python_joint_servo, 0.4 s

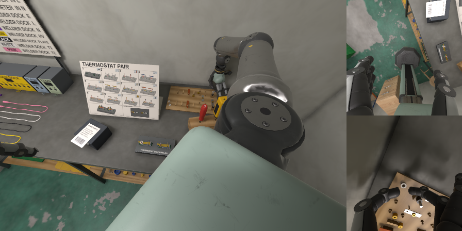R joints 88 79 -126 44 -63 25 -91, 320 -791 26, -2 1 -100, -89 46 2, 16, tips 0 -17 129, 23 103 129, 0 16 131, -23 102 129. L joints 148 28 -111 120 -71 48 -90, 398 102 402, 0 0 -100, 0 -100 0, 126, tips 0 76 145, 23 -74 147, 0 -74 147, -23 -74 147. Torso joints 765. Base. Head -52 52. Camera 100 -62 665, 38 -48 -79, -79 -62 0
right.servo_j([1.540, 1.375, -2.198, 0.776, -1.095, 0.442, -1.586])
right.gripper.move(0.016)
right.move_thumb(0.000, -0.017, 0.129)
right.move_index(0.023, 0.103, 0.129)
right.move_middle(0.000, 0.016, 0.131)
right.move_ring(-0.023, 0.102, 0.129)
left.servo_j([2.575, 0.484, -1.932, 2.086, -1.248, 0.829, -1.565])
left.gripper.move(0.126)
left.move_thumb(0.000, 0.076, 0.145)
left.move_index(0.023, -0.074, 0.147)
left.move_middle(0.000, -0.074, 0.147)
left.move_ring(-0.023, -0.074, 0.147)
torso.move(0.765)
base.move(0.000, 0.000, 0.000)
head.move(-0.907, 0.909)

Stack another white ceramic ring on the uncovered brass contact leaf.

right.servo_j([1.503, 1.367, -2.195, 0.775, -1.060, 0.459, -1.564])
right.gripper.move(0.015)
right.move_ring(-0.023, 0.103, 0.128)
